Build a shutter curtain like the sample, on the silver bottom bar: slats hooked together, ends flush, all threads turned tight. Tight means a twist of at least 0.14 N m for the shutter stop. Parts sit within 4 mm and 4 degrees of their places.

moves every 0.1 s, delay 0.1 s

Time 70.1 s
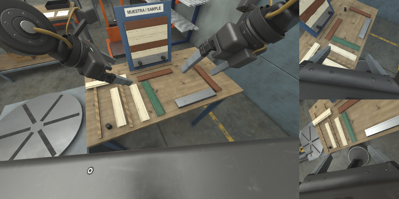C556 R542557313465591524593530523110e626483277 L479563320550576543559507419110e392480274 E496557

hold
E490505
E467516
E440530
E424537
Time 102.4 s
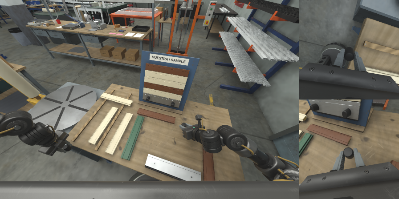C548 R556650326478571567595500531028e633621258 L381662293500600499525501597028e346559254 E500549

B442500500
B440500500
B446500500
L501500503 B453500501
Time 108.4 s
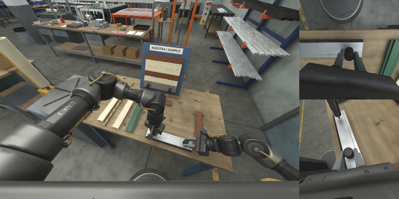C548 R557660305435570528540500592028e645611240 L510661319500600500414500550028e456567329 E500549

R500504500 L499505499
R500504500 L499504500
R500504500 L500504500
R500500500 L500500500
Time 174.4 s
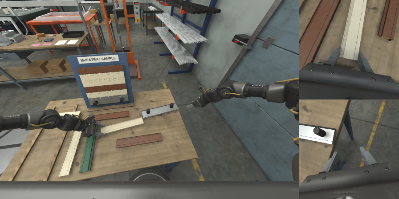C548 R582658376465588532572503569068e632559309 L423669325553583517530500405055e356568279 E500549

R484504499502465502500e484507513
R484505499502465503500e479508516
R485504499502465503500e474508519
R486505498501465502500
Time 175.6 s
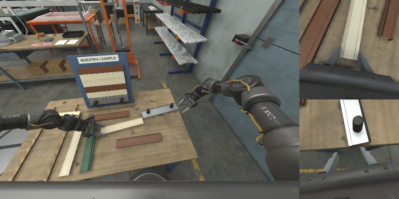C548 R566669374448584484470500595068e601572326 L422669325553583517530500405055e355568279 E500549

hold
hold
hold
hold
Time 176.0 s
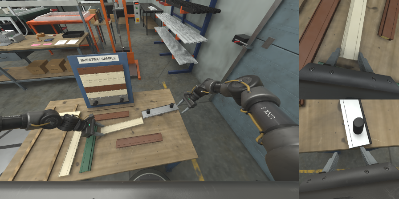C548 R565670374448584484470500595068e601572326 L423669325553583517530500405055e356568279 E500549

hold
L501500500
R499499500 L503500500
R498500499 L505500500500500499500
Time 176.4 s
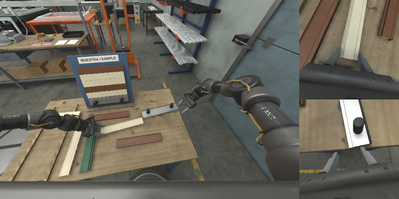C548 R565669374448584484470500595068e601572326 L423669325553583517530500405055e356568279 E500549

R499500499 L506499500
L505499501
L505499501
L505500501
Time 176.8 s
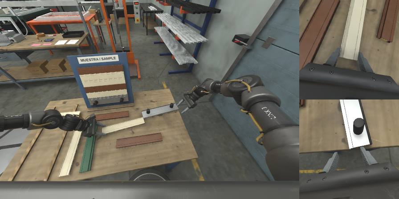C548 R565669373448584484470500595068e601571326 L425669325554583517530500405055e356568280 E500549

L506500501
L504500501
L502499501
hold
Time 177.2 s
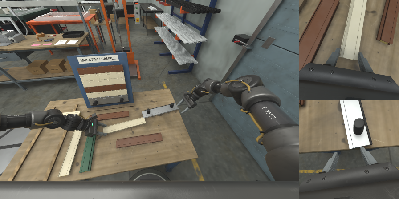C548 R565669373448584484470500595068e601571326 L427669326554583517530500405055e357569281 E500549

hold
hold
L510500503
L521500506
L533500509
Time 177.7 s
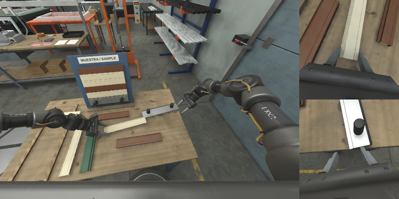C548 R565669373448584484470500595068e601571326 L429669327554583517530500405055e358569282 E500549

L540500511
L544500512
L545499513
L544499513e530506532
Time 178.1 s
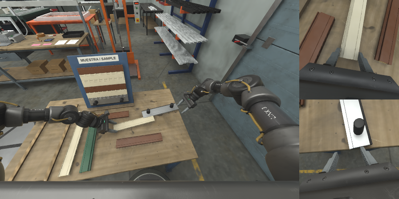C548 R565669373448584484470500595068e601571326 L446669332554583517530500405055e365573292 E500549

L544500512e531505531
L545499513e533507529
L544500512
L544500513
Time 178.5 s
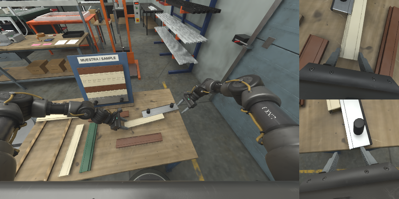C548 R565669373448584484470500595068e601571326 L464669338554583517530500405055e377575305 E500549

L544500512
L539499511
L535499510
L528499508
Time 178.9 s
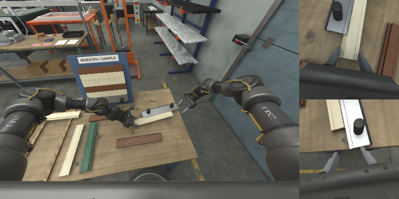C548 R565669373448584484470500595068e601571326 L481669343554583517530500405055e391578315 E500549

L522500506500501500513
L513500504
L505499501500500500500
hold
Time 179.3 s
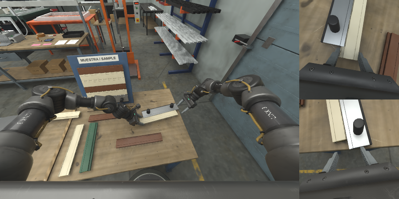C548 R565669373448584484470500595068e601571326 L489669345553583516530500404061e400580319 E500549

hold
L499500500
L498500500
L493500498500500499500
